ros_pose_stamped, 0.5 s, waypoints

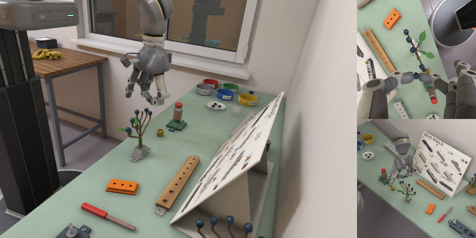R 536 -22 190, 1 0 -100, -82 58 -1, 9, tips 0 -18 157, 30 100 175, 0 15 160, -30 101 174. Camera 796 -663 494, -22 86 -46, 95 29 9
pose: {position: {x: 0.5359, y: -0.0220, z: 0.1901}, orientation: {x: -0.460, y: 0.888, z: -0.002, w: 0.003}}
gripper: {position: 0.0093}
thumb: {thumb_x: 0.0000, thumb_y: -0.0179, thumb_z: 0.1571}
index: {index_x: 0.0303, index_y: 0.0998, index_z: 0.1747}
middle: {middle_x: 0.0000, middle_y: 0.0147, middle_z: 0.1596}
ring: {ring_x: -0.0303, ring_y: 0.1011, ring_z: 0.1745}

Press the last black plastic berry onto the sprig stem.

pose: {position: {x: 0.5166, y: -0.0416, z: 0.1786}, orientation: {x: -0.460, y: 0.888, z: -0.001, w: -0.001}}
gripper: {position: 0.0000}
thumb: {thumb_x: 0.0000, thumb_y: -0.0154, thumb_z: 0.1559}
index: {index_x: 0.0303, index_y: 0.0994, index_z: 0.1749}
middle: {middle_x: 0.0000, middle_y: 0.0100, middle_z: 0.1574}
ring: {ring_x: -0.0303, ring_y: 0.1074, ring_z: 0.1697}
